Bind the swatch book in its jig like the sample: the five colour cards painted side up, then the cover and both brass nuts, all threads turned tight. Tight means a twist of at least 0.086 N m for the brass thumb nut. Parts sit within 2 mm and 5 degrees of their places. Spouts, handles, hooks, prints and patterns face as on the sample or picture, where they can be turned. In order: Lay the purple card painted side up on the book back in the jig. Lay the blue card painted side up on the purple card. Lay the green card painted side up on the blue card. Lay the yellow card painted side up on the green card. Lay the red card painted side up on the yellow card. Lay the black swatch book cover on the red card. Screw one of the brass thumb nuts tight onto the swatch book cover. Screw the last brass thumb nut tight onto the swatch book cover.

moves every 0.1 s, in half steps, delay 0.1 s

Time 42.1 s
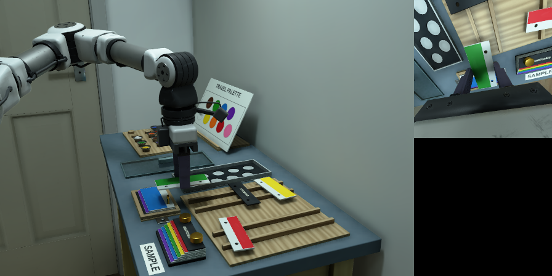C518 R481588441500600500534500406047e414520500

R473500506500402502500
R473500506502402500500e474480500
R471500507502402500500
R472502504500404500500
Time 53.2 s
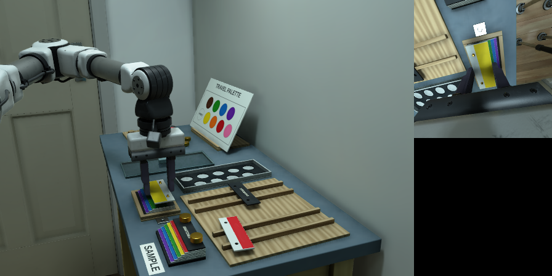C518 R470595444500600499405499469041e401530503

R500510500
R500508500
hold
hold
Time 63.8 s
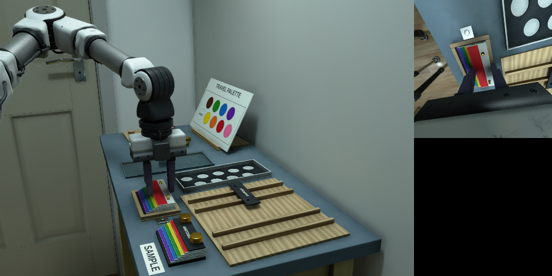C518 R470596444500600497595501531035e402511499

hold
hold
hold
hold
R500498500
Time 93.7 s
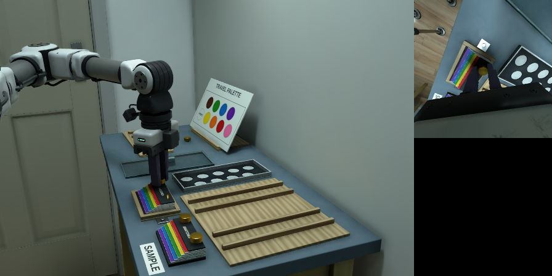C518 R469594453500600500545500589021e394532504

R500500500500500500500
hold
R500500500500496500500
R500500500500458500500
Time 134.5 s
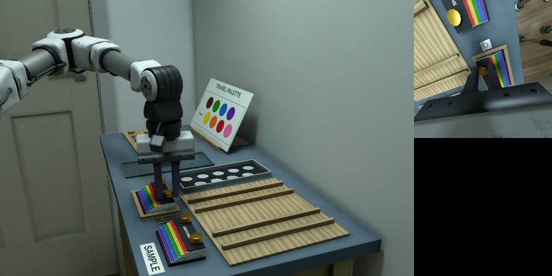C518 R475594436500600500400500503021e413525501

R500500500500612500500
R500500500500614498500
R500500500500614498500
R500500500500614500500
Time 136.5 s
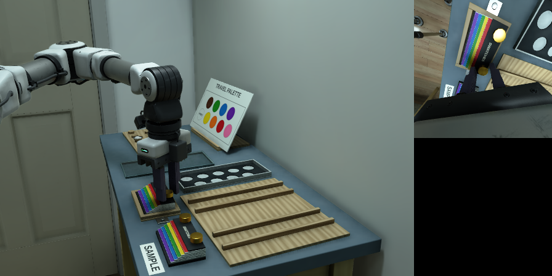C518 R475594436500600500547500588030e412530502

R500500500500388500500
R500500500500386500500
R500500500500386500500
R500500500500386500500
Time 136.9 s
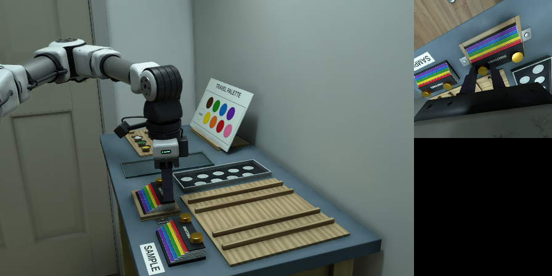C518 R475594436500600500467500594030e412528501

R500500500500388500500
R500500500498388500500
R500500500498386500500
R500500500500386500500e498494500
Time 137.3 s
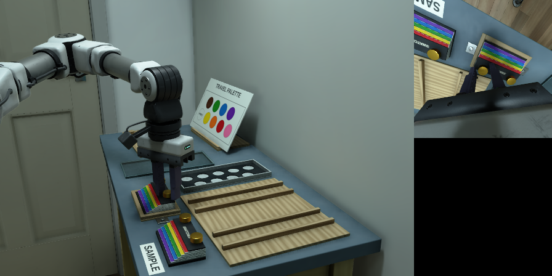C518 R475594436500600500413500548030e412526501

R500500500500388500500
R500500500500388500500
R500500500500386500500
R500500500500386500500
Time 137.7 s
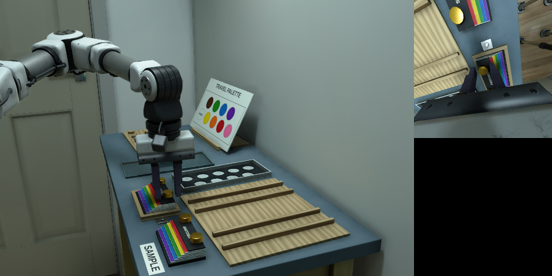C518 R475594436500600500405500467030e412524501

R500500500500386500500
R500500500500388500500e500490498
R500500500500388500500
R500500500500386500500
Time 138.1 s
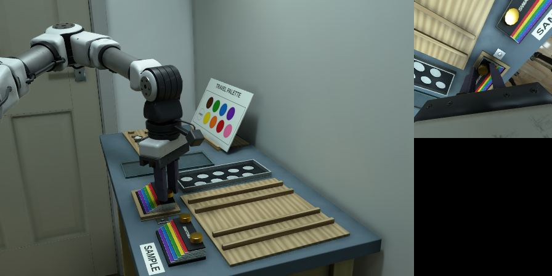C518 R475594436500600500461500408030e412521500

R500500500500386500500
R500500500500388500500
R500500500500388500500
R500500500500386500500e500488498
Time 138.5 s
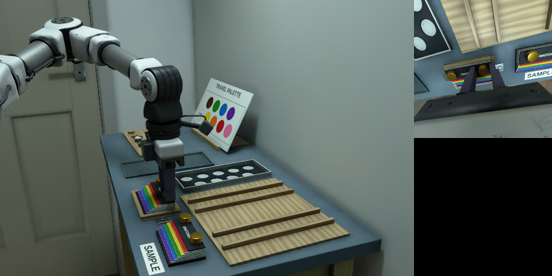C518 R475594436500600500551500414030e412515499

R500500500500386500500
R500500500500386500500
R500500500500388500500
R500500500500388500500
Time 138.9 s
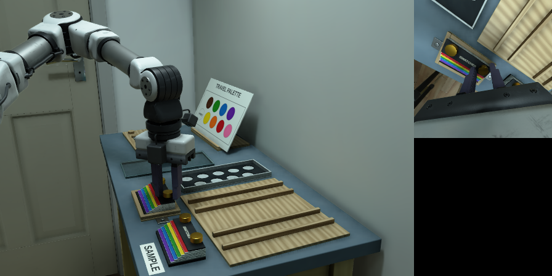C518 R475594437500600500598500481030e413512498

R500500498500390500500
R500498500500424500500
R500500500500468500500
hold
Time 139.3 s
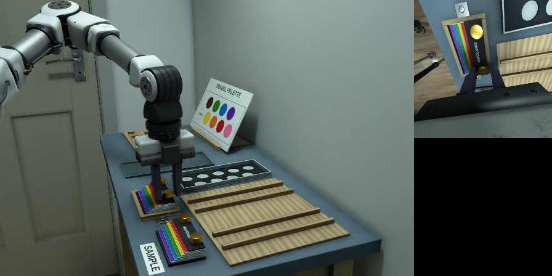C518 R475594436500600500590500544030e413508496

R500500500
R500500500500502500484
hold
R500500500500500500500
hold
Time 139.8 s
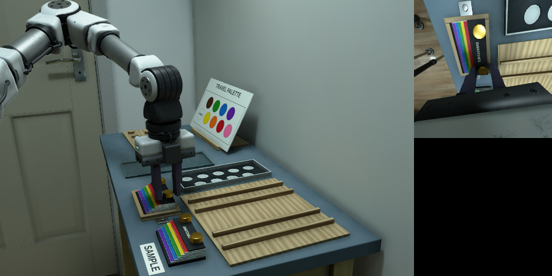C518 R475594436500600500590500544030e413508496

hold
hold
R500500500500504500500
R500500500500538500500e499516506
R500500500500580500490
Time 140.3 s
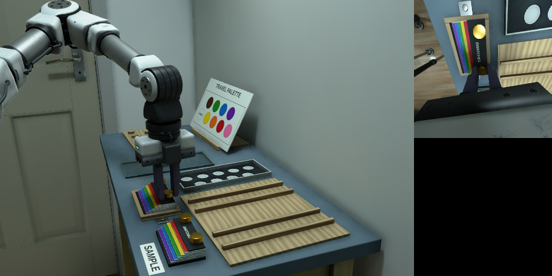C518 R475594436500600500590500544021e413508496

R500500500500606500500
R500500500500612500500
R500500500500614500500
R500500500500614500500
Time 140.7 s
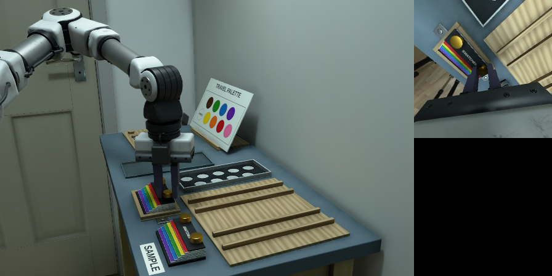C518 R475594436500600500597500476021e413512498

R500500500500612500500
R500500500500612500500
R500500500500614500500
R500500500500614500500
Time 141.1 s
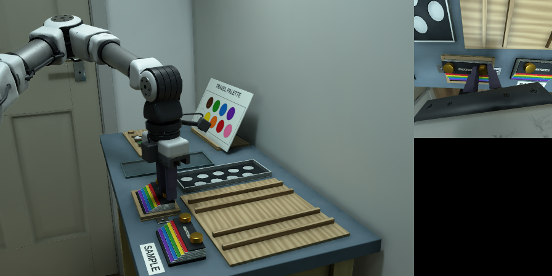C518 R475594436500600500538500407021e412517499

R500500500500614500500
R500498500500614500500e501522504
R500498500500612500500
R500500500500612500500
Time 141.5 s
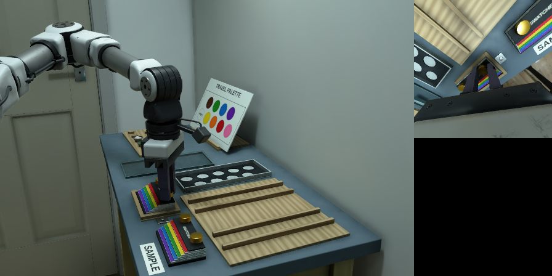C518 R475594436500600500466500406021e412520500

R500500500500614500500
R500500500500614500500
R500500500500612500500
R500500500500612500500
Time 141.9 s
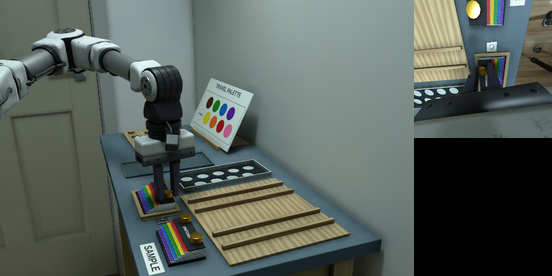C518 R475594436500600500404500472021e412524501

R500500500500614500500
R500498500500614500500
R500498500500614500500
R500500500500612500500
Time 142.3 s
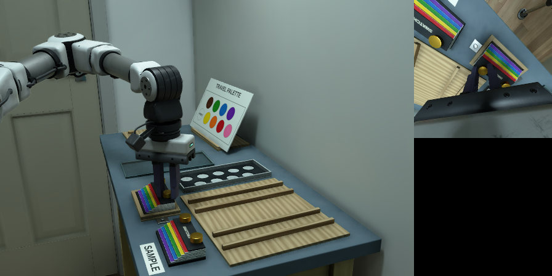C518 R475594436500600500415500553021e412527501

R500500502500612500500
R500500500500614500500
R500500500500614500500
R500500500502614500500
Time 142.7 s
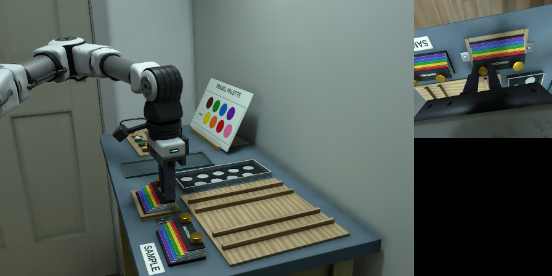C518 R475594436500600500482500598021e412529501

R500498500500612500500
R500498500500610500500
R500498500500576500500
R500500500500532500500
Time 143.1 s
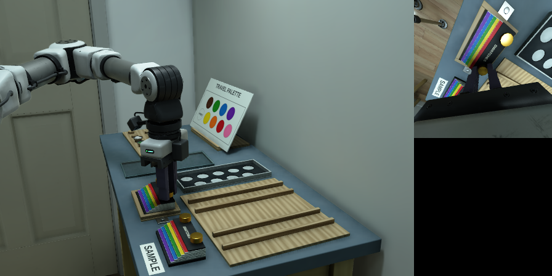C518 R475594436500600500552500586021e412530502

hold
hold
R500500500500500500510
hold
hold
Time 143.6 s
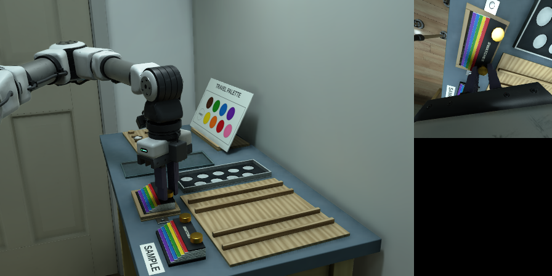C518 R475594436500600500563500577021e412531502

hold
R500500500500496500500
R500500500500462500500e500502500
R500500500500418500500
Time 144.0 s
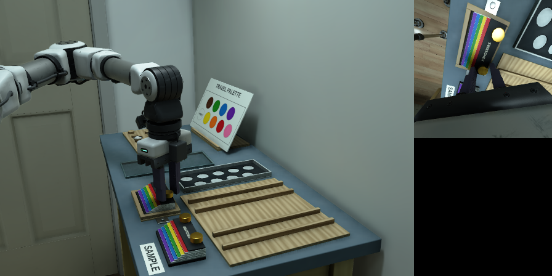C518 R475594436500600500554500584031e412531502

R500500500500394500500
R498500500500388500500
R498500500500386500500e498496500
R500500500500386500500
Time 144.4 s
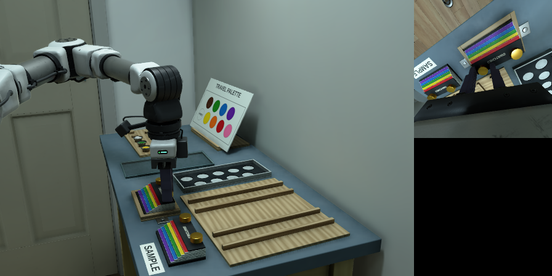C518 R475594436500600500487500599031e412529501

R500500500500388500500
R500500500500388500500
R500500500500386500500
R500500500498386500500
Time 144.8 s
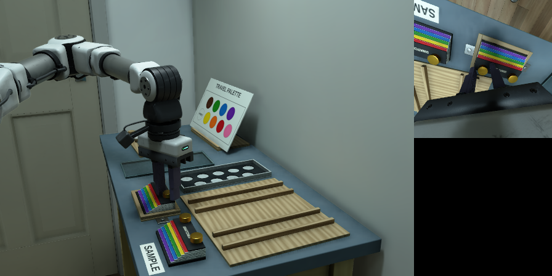C518 R475594436500600500412500548031e412526501

R500500500498386500500
R500500500500388500500
R500500500500388500500e500490498
R500500500500386500500
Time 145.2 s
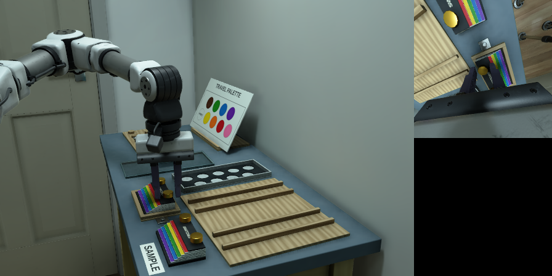C518 R475594436500600500405500467031e412524501

R500498500500386500500
R500498500500388500500
R500500500500388500500e502492498
R500500500500386500500
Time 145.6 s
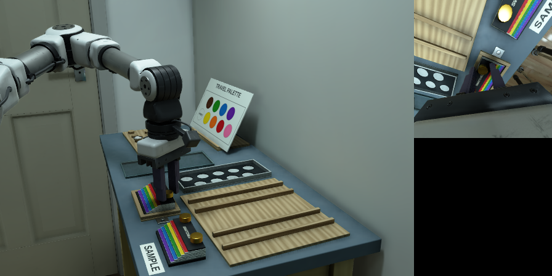C518 R475594436500600500461500408031e412521500

R500500500500386500500
R500500500500388500500
R500500500500388500500
R500500500500386500500
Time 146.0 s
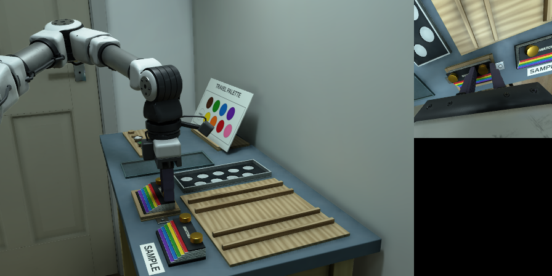C518 R475594436500600500542500409031e412517499

R502500500500386500500
R500500500500388500500e499486496
R500500500500388500500
R500500500500386500500
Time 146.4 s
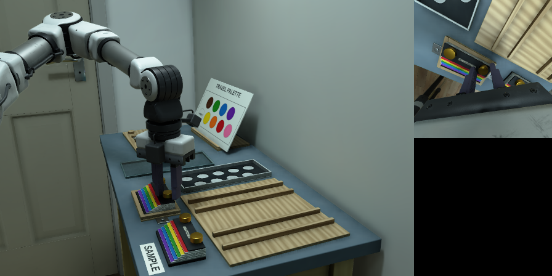C518 R475594436500600500592500461031e413514498

R500500500500386500500
R500500500500390500500e501480494
R500500500500424500500
R500500500500468500500
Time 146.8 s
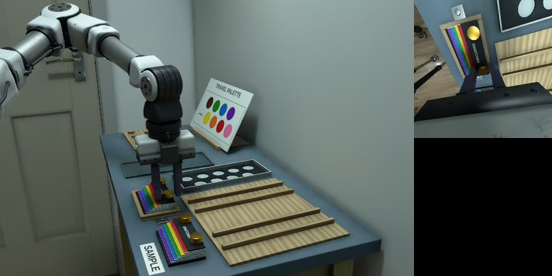C518 R475594437500600500592500539031e413509497

hold
hold
R500500500500502500483
hold
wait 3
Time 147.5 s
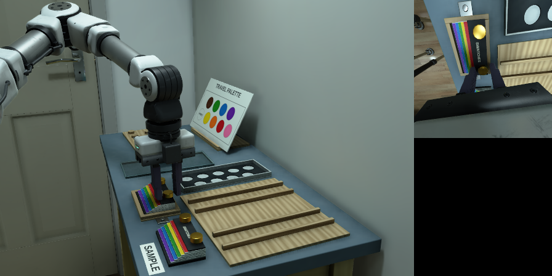C518 R475594436500600500590500544031e413509497

hold
R500500500500516500500
R500500500500560500500
R500500500500596500490
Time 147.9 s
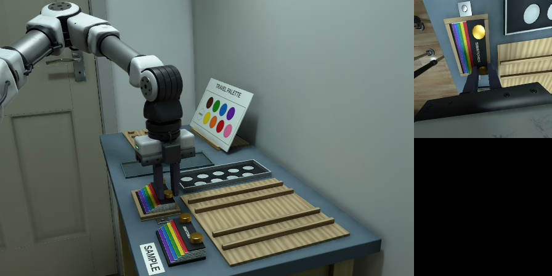C518 R475594436500600500594500535021e413510497

R500500500500610500500
R500500500500612500500
R500500500500614500500
R500500500500614500500
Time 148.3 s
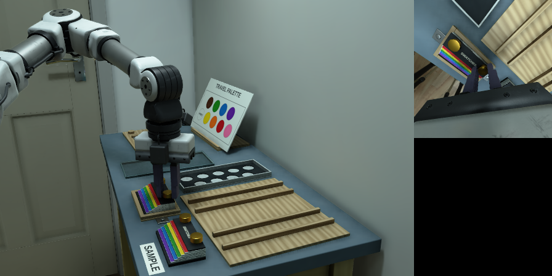C518 R475594436500600500594500466021e413513498

R500500500500614500500
R500500500500612500500e497526509
R500500500500612500500
R500500500500614500500
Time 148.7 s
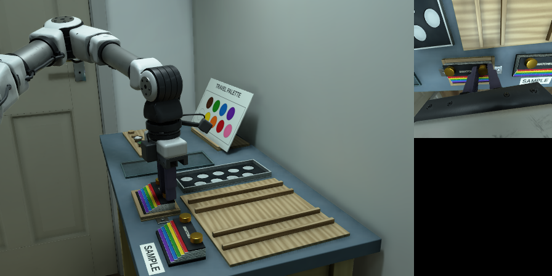C518 R475594436500600500538500407021e413518499

R500500500500614500500
R500500500500612500500
R500500500500612500500
R500500500500614500500
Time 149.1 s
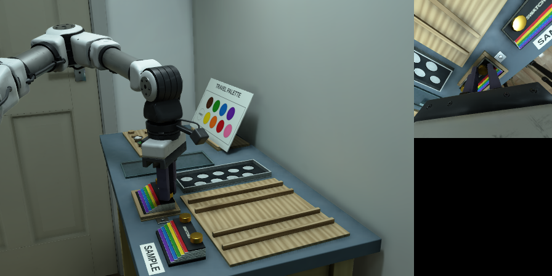C518 R475594436500600500457500410021e412521500

R500500500500614500500
R500500500500614500500
R500500502500614500500
R500500502500612500500
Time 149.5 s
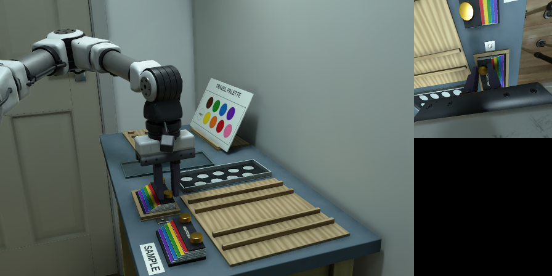C518 R475594436500600500404500472021e412524501

R500500502500612500500
R500500500500614500500
R500500500500614500500
R500500500500612500500
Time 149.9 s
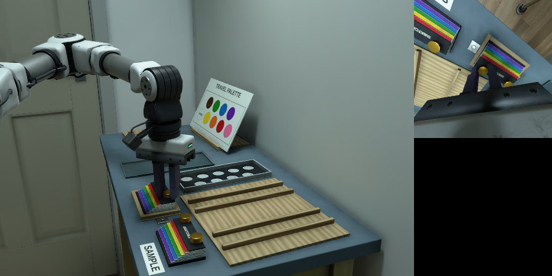C518 R475594436500600500415500553021e412527501

R500500500500612500500
R500500500500614500500
R500498500500614498500
R500498500500614498500
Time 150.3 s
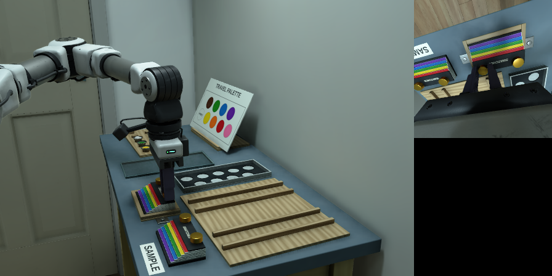C518 R475594436500600500492500600021e412529502

R500500500500614500500e500516502
R500500500502596500500
R500500500502552500500
R500500500500516500500
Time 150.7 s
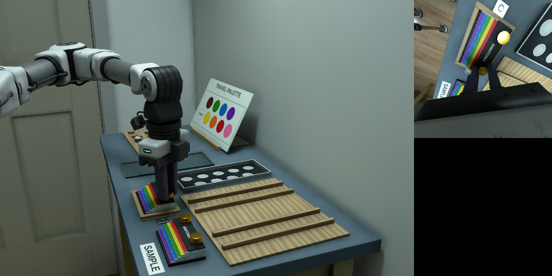C518 R475594436500600500561500579021e412531502

hold
hold
R500498500500500500510
R500498500500500500509
hold
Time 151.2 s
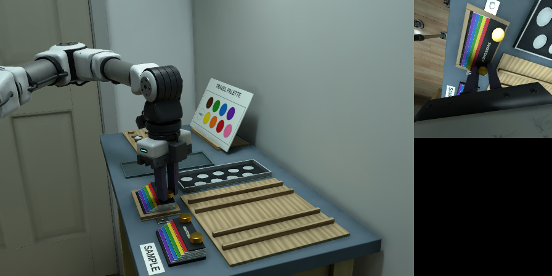C518 R475594436500600500563500577021e413531502

hold
hold
hold
R500500500500484500500
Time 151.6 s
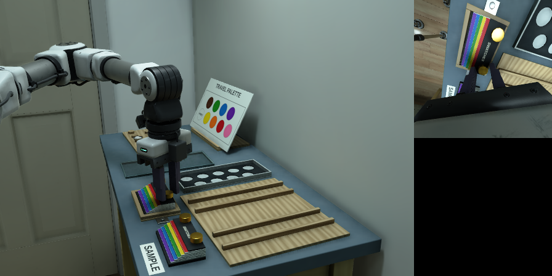C518 R475594436500600500563500577030e412531502

R500500500500446500500
R500500500500412500500
R500500500500398500500
R500500500500398500500
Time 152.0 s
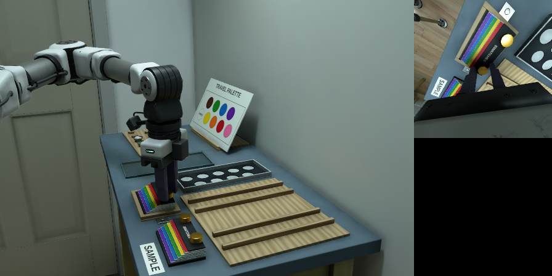C518 R475594436500600500523500597030e412530501

R500500500500398500500e496498503
R500500500500396500500
R500500500500396500500
R500500500500398500500
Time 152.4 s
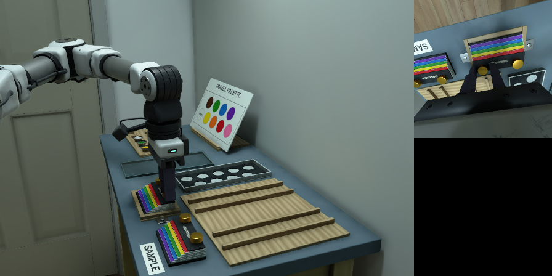C518 R475594436500600500458500591030e412529501

R500500500500398500500
R500500500498396500500
R500500500500396500500
R500500500500398500500e498494500
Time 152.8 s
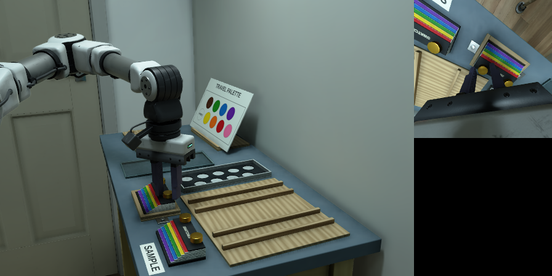C518 R475594436500600500407500536030e412526501

R500500500500398498500
R500500500500396500500
R500500500500396500500
R500500500500414500500
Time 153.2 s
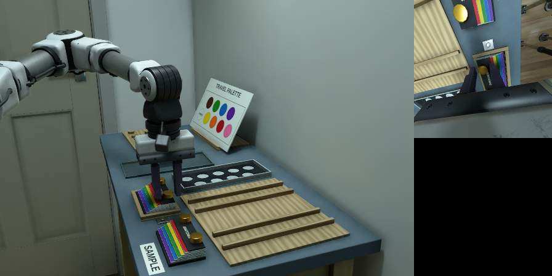C518 R475594436500600500412500453030e412523501

R500500500500452500500
hold
hold
R500500500500500500480
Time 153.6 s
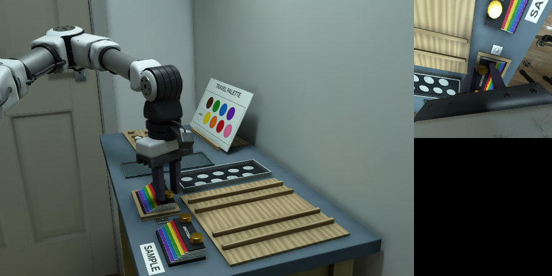C518 R475594436500600500430500428030e412522500

hold
hold
hold
hold
hold
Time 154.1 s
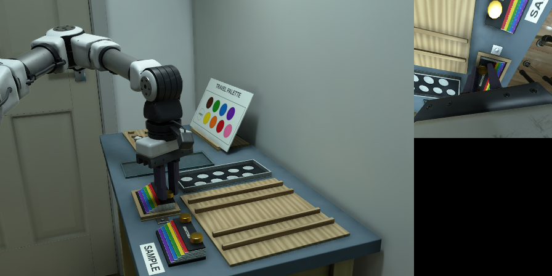C518 R475594436500600500430500428021e412522500

R500500500500504500500
R500500500500536500500
R500500500500576500500
R500500500500598500500
R500500500500602500500
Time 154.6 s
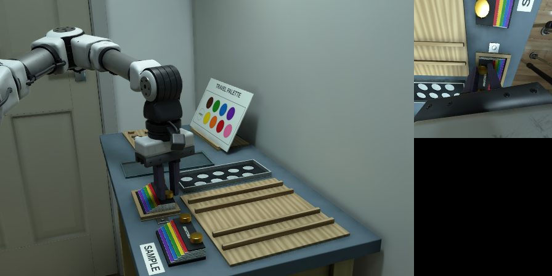C518 R475594436500600500409500458021e412524501

R500500500500602500500
R500500500500604500500
R500500500500604500500e500516502
R500500500500604500500
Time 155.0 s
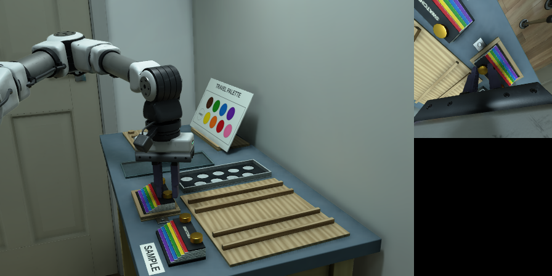C518 R475594436500600500403500523021e412526501

R500500500500604500500
R500500500500604500500
R500500500500604500500
R500500500502602500500
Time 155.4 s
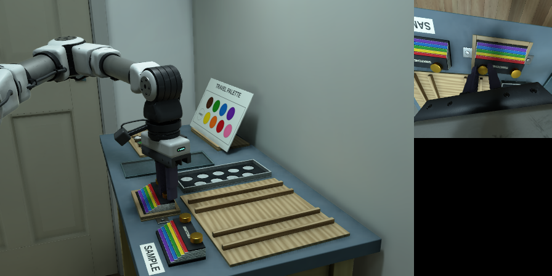C518 R475594436500600499455501589021e412529501

R500500502502582500500
R498500502500556500500
R498500502500540500500
R500500500500488500500
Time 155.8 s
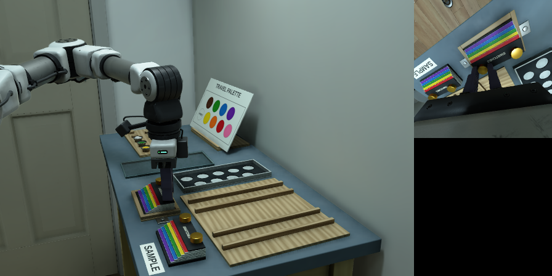C518 R475594436500600499503500600021e412530501

hold
hold
hold
hold
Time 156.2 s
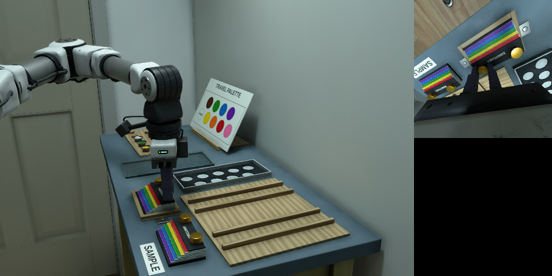C518 R475594436500600500498500600021e412529502

R500500500500498500524
hold
hold
hold
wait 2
